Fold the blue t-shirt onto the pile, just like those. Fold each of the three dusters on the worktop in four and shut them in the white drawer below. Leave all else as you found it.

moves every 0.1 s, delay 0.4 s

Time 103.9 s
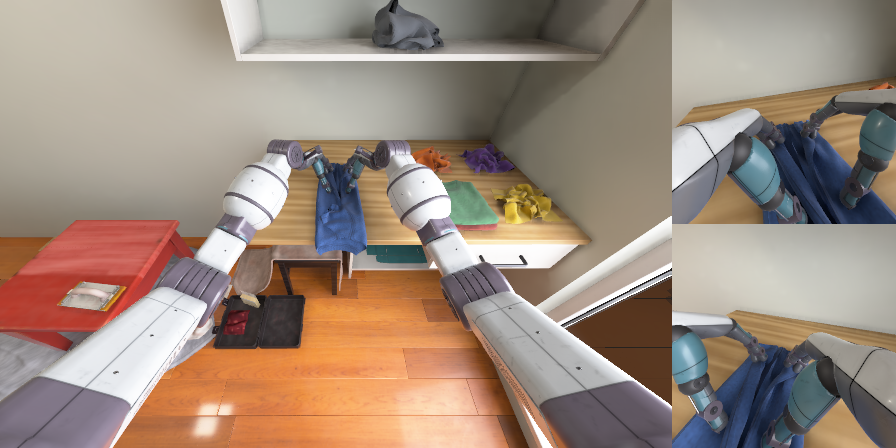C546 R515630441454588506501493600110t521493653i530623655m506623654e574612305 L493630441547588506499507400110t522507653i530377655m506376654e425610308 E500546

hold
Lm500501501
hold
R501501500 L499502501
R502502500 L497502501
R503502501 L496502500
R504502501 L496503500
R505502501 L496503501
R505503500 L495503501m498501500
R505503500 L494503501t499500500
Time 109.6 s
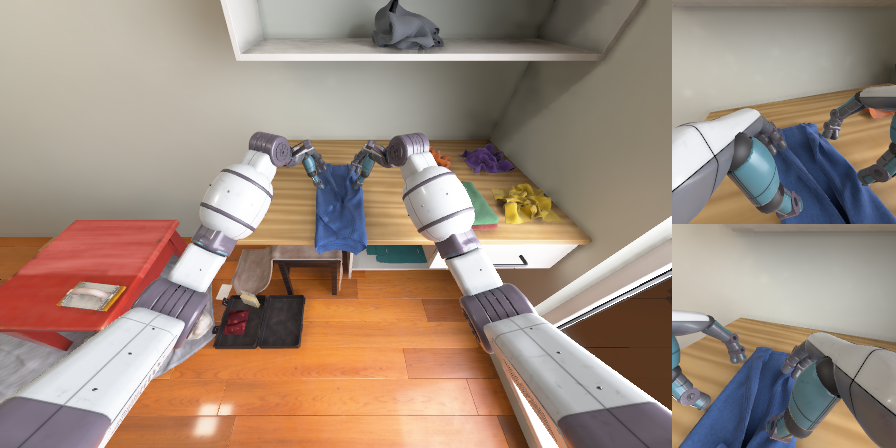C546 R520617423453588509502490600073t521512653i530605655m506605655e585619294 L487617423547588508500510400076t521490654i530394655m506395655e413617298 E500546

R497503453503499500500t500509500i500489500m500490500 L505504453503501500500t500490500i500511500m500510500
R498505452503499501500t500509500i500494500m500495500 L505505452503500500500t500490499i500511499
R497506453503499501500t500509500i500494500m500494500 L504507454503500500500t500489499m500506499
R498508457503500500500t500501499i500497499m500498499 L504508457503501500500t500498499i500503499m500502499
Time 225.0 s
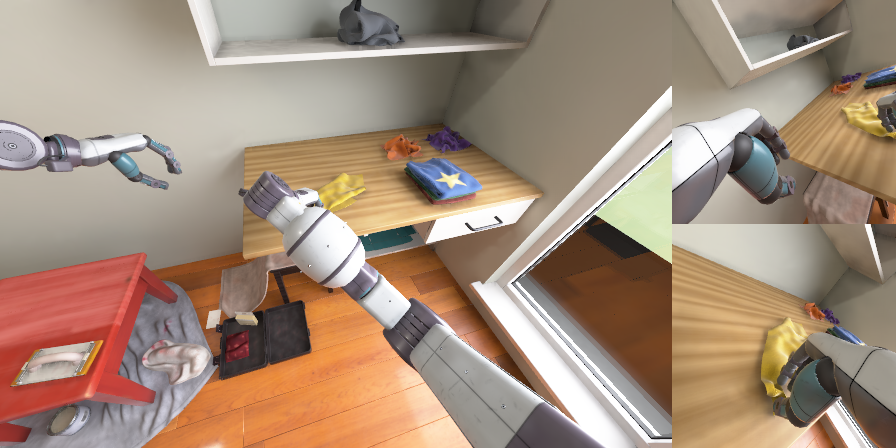C546 R478630381506599509554489583027t522533653i530581654m506580654e544628291 L386587380525593527467535412030t522467653i530417655m506417654e329552236 E500546

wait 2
R500495500 L501501501
R500491500 L502502501
R500487500501499500500 L504503501499500501500
R500488500501498499500e503495507 L504503501
R500487500e503494507 L505503502499501500500
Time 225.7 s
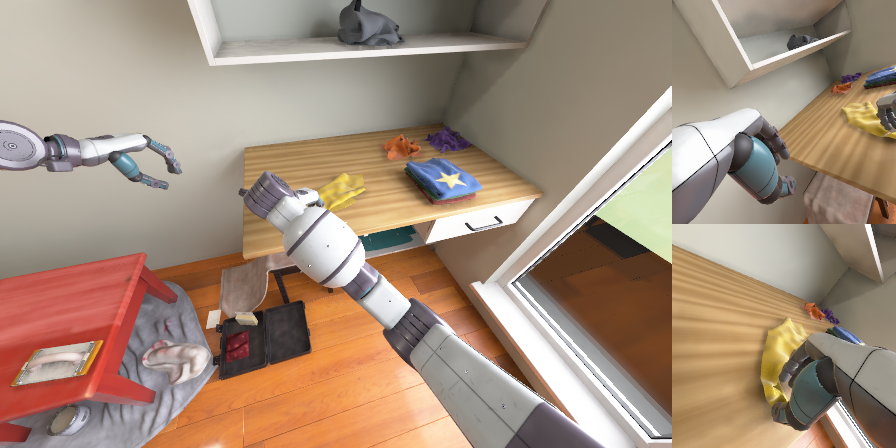C546 R478630381506599509554489583036t522530653i529586654m506586655e544628291 L386587380525593527467535412030t522467653i530417655m506417654e329552236 E500546

R500486500501499499500 L505503502
R500485500501498500500 L506503503
R500487500501497500500 L507504502499500501500
R502488501501494500500 L508503502499501501500
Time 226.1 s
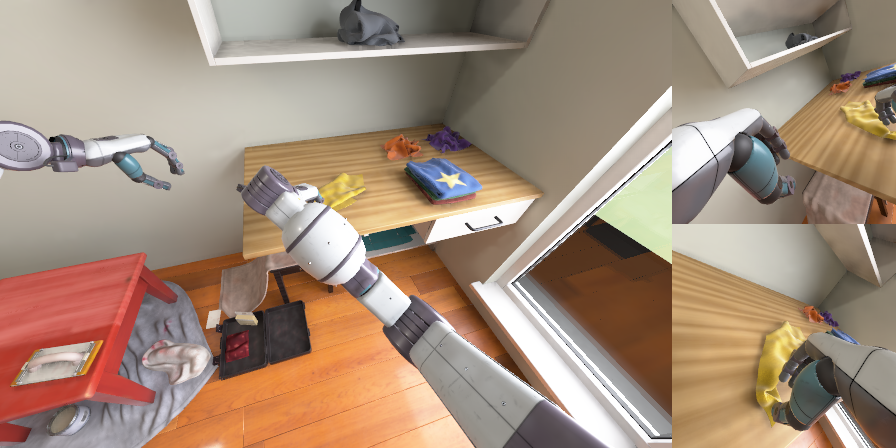C546 R478626381506599510553488584036t522530653i529586654m506586655e544627293 L388588381524593526467534412030t522467653i530417655m506417654e330554237 E500546

R504489501500490501500 L509503503499502501500
R509489503500486502500 L510503503499502501500
R514489505500484503500 L511503503499501502500
R521489508500483504500e537499500 L512503503499501502500
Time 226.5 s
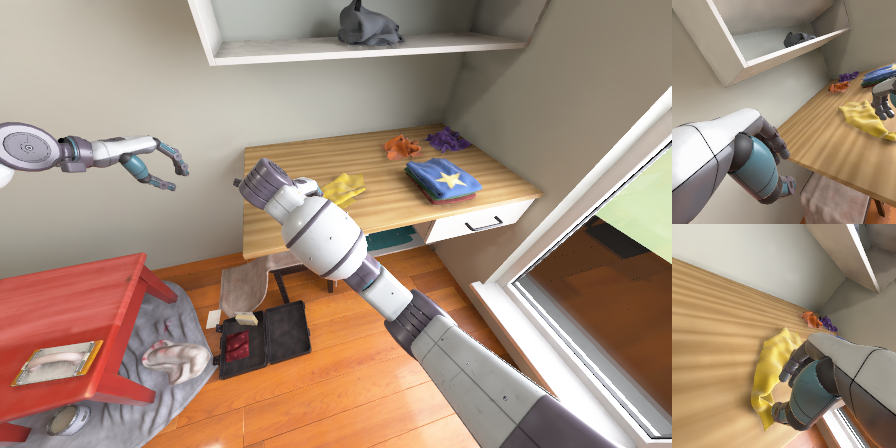C546 R478620381507599512551487585036t522530653i529586654m506586655e545625295 L390589382525594525466533412030t522467653i530417655m506417654e330556239 E500546

R525488509500482504500e548493504 L513503504499502502500
R529488511501482504500e556488506 L514504504499502502500
R531489513501481504500e553489502 L515504504498502502500
R533490514500481504500e547492496 L515503504498502501500
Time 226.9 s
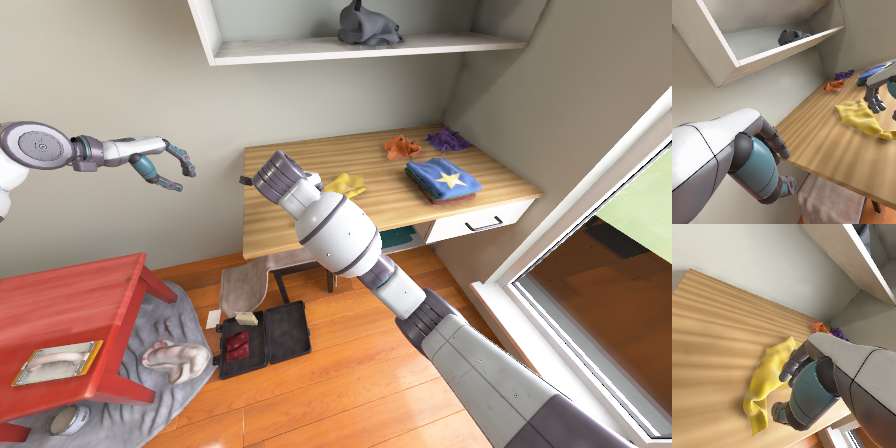C546 R481616382503599513535487593036t522530653i529586654m506586655e553625295 L394591382523594523464531412030t522467653i530417655m506417654e332559242 E500546

R534491515500481504500 L515503505499502501500
R534492515500481505500 L515503505499502502500
R533494515500481505500 L517504505499502502500
R530496514500481504500 L517503505499502502500
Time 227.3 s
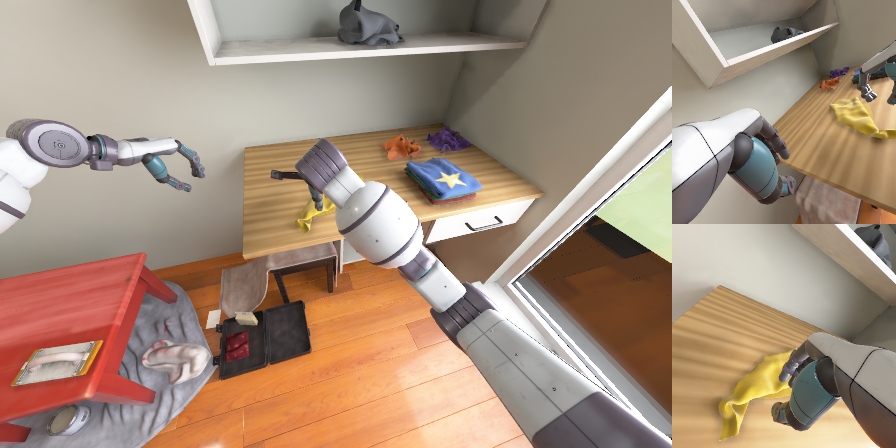C546 R492611386495599513510487599036t522530653i529586654m506586655e573621297 L399592384521595521461528413030t522467653i530417655m506417654e333562247 E500546

R526498513500482504500 L517504505498502502500
R522499512500483503500 L516503505499502502500e506504514
R519500512500484501500 L516504504499502502500
R517500512501485500500 L516503504500502502500
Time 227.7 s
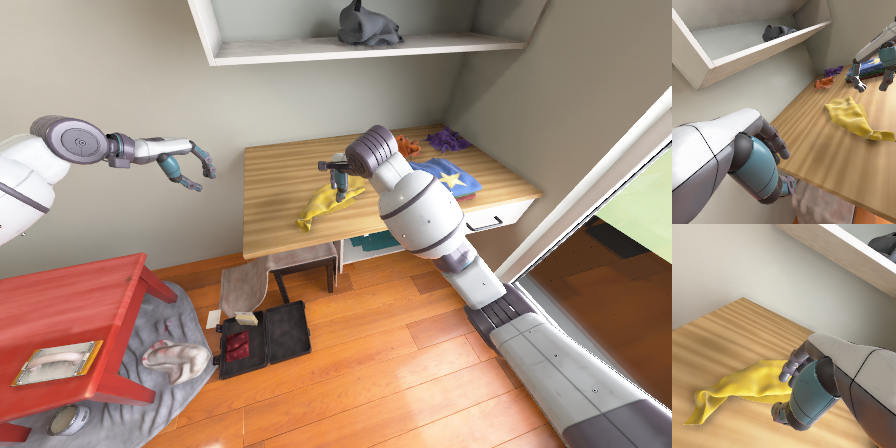C546 R505608392487599511483487598036t522530653i529586654m506586655e589618294 L406594386520596519457526413030t522467653i530417655m506417654e336566252 E500546

R516500512501486499500 L516504504500503502500
R514501511500486499500 L517504505500503502500
R513501511500486499500 L517503505500502502500
R513500511500487500500 L517503505499502502500
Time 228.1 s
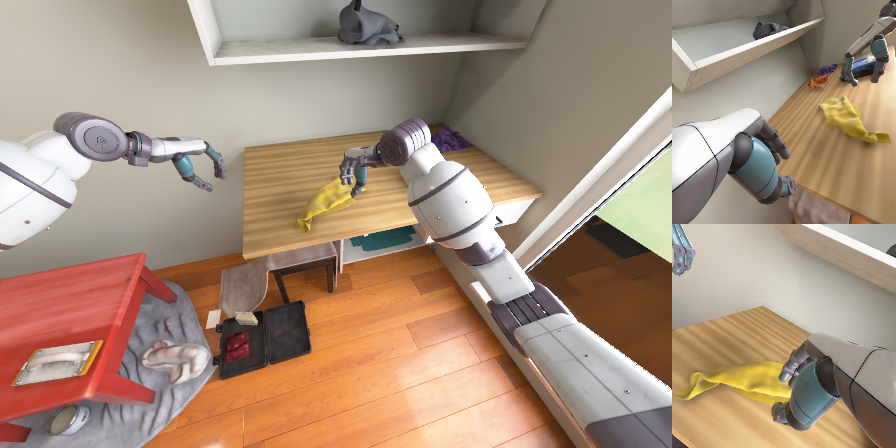C546 R514607396483598507460487591036t522530653i529586654m506586655e598614293 L413595387518597517454523414030t522467653i530417655m506417654e339568258 E500546

R512500511500487500500 L516503504499502502500
R510501510500488499500 L516503504500502502500
R509501510500488499500 L516503504500502502500
R508502509500489499500 L515503504500502502500
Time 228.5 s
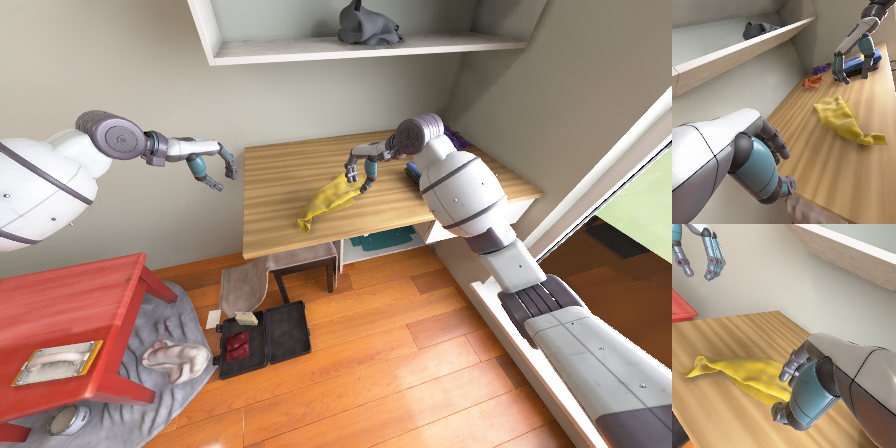C546 R520607401484599504442487580036t522530653i529586654m506586655e602609295 L420596389515597516450522416030t522467653i530417655m506417654e342571263 E500546

R507501509500489499500 L514503504500502502500
R506502508500490499500 L513502504500502502500
R505501508500491499500 L513502504500502502500
R505501507500492499500 L512502503500502501500
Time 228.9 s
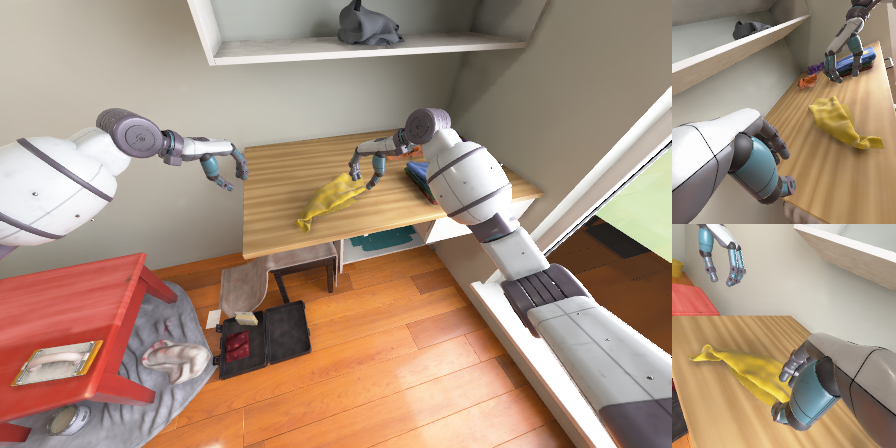C546 R525607405484599501428488568036t522530653i529586654m506586655e602604299 L426598391513598515447520417030t522467653i530417655m506417654e345573269 E500546

R504501506500492499500 L511502502500502501500
L507501501
L502500501
R500500500500500500500
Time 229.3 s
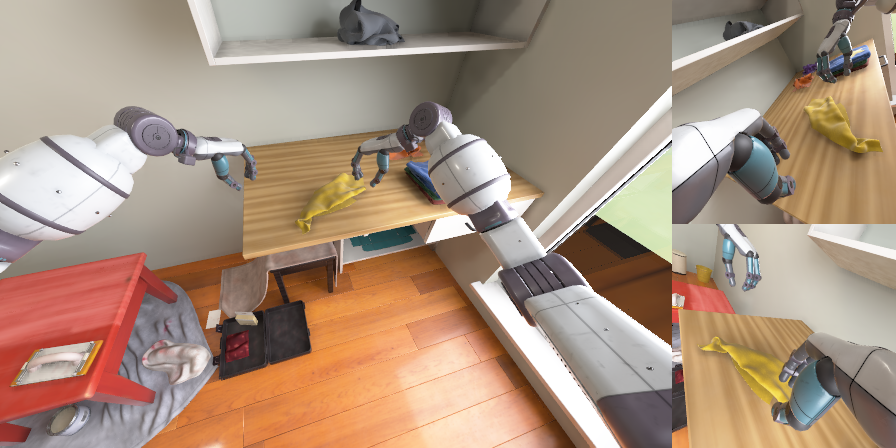C546 R528608408486599499418489557036t522530653i529586654m506586655e601601303 L432599392510598514445518419030t522467653i530417655m506417654e349575273 E500546

hold
hold
hold
hold
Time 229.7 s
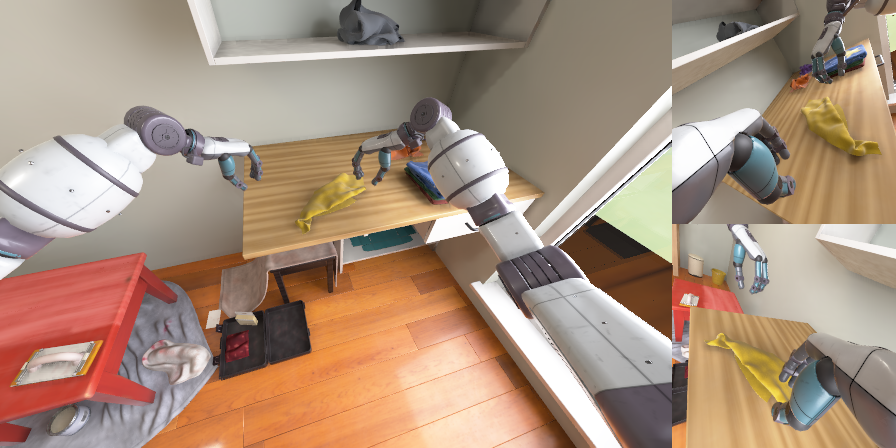C546 R529608410487599498414490551036t522530653i529586654m506586655e599598305 L435599393510599514443517420030t522467653i530417655m506417654e350576275 E500546

R500501500
hold
R500501500
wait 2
R496500500500499501500t500496500i500504500m500504499 L512500506499499500500t500504500i500497500m500497500
